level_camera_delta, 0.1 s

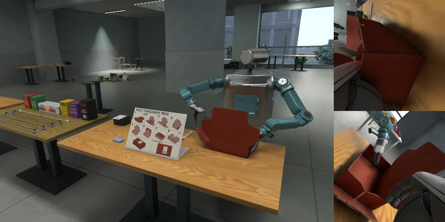R 225 546 1491, 1 97 -23, 68 -18 -71, 59, tips 15 8 125, 21 80 126, 4 84 126. L 521 679 1282, -31 80 -51, 86 1 -51, 4, tips 14 -37 124, 21 -56 124, 4 -58 124. Base. Camera 1451, -1 29 96, 100 3 0

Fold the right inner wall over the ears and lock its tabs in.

R463510521493496497490t500508500i500499500m500495500 L499504501501500499496t504483494i500509496m500503499 B500500500
